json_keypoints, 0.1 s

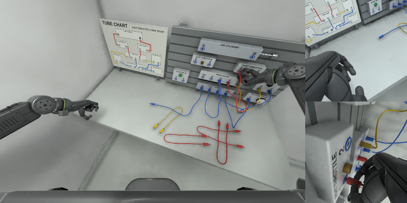R 616 -446 238, 79 61 -1, -1 -1 -100, 2, tips 13 29 90, 15 49 92, 5 38 53, -9 36 47, -19 35 42. L 435 291 121, -15 -34 -93, -92 40 0, 14, tips 14 -21 90, 14 -59 91, 5 -37 62, -8 -34 56, -18 -33 51. Base. Head 0 52. Camera 127 0 614, 62 0 -78, 0 -100 0
{"right": {"points": [521.2, -519.4, 238.6, 615.9, -445.6, 248.5, 615.8, -445.7, 226.9], "thumb": [13.2, 28.8, 90.3], "index": [15.1, 48.6, 92.4], "middle": [5.4, 37.6, 53.0], "ring": [-8.9, 35.9, 47.0], "little": [-18.5, 35.1, 42.4]}, "left": {"points": [453.5, 331.6, 232.8, 419.7, 297.4, 121.5, 451.1, 283.7, 121.5], "thumb": [13.8, -20.8, 90.2], "index": [14.2, -58.7, 91.2], "middle": [5.4, -36.7, 62.2], "ring": [-8.3, -33.8, 55.6], "little": [-18.1, -32.9, 50.7]}, "base": [0.0, 0.0, 0.000], "head": [-0.001, 0.900]}

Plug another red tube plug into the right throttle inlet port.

{"right": {"points": [528.7, -522.0, 239.5, 623.7, -448.5, 248.7, 623.6, -448.6, 228.7], "thumb": [17.1, 48.4, 77.8], "index": [20.1, 28.1, 77.5], "middle": [5.4, 37.6, 52.9], "ring": [-9.0, 36.1, 46.9], "little": [-18.3, 35.1, 42.4]}, "left": {"points": [453.9, 331.5, 232.6, 420.1, 297.3, 121.4, 451.5, 283.5, 121.3], "thumb": [13.8, -20.7, 90.1], "middle": [5.4, -36.6, 61.9], "ring": [-8.3, -33.7, 55.7], "little": [-17.9, -32.9, 50.5]}, "base": [-0.1, 0.0, 0.000], "head": [-0.002, 0.897]}
